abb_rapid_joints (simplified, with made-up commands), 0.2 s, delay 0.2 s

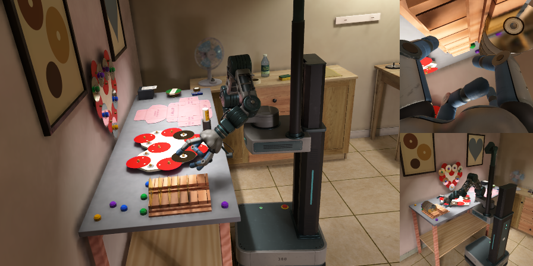R joints 2 -103 35 102 59 19 32, 418 438 119, 78 24 -58, 43 48 77, 131, tips 0 -75 157, 29 0 158, 0 75 158, 24 0 98. Torso joints 577. Base. Camera 240 1659 793, 9 -91 -41, -99 -6 -9
MoveAbsJ [2.0,-103.3,35.4,102.5,58.8,19.2,32.0], v10, fine, tool0;
g_MoveTo 131.4;
Set_thumb [0.0,-75.4,157.1];
Set_index [28.5,0.0,157.7];
Set_middle [0.0,75.0,157.6];
Set_ring [24.0,0.0,98.1];
Set_torso [576.6];
Set_base [0.0,0.0,0.0];

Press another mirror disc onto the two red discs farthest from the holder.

MoveAbsJ [-13.1,-90.6,43.0,93.5,59.1,16.6,4.8], v400, fine, tool0;
g_MoveTo 131.2;
Set_thumb [0.0,-76.1,157.2];
Set_middle [0.0,74.5,157.5];
Set_ring [24.1,0.0,98.1];
